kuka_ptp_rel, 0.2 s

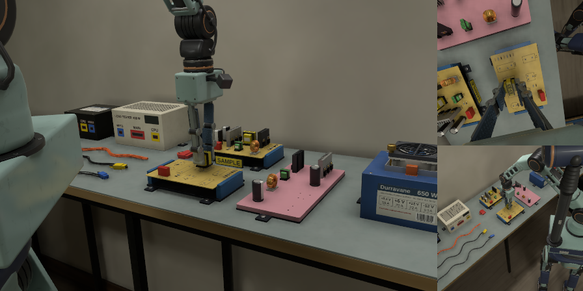R joints -68 47 -8 95 9 39 92, 279 467 69, 0 0 -100, -61 -80 1, 26. Torso joints 407. Base. Camera 266 -428 350, 5 96 -28, 100 -7 -5

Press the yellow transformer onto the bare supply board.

PTP_REL {A1 0.04, A2 0.45, A3 0.07, A4 -0.02, A5 0.08, A6 -0.45, A7 -0.05}
GRIP(0.8)
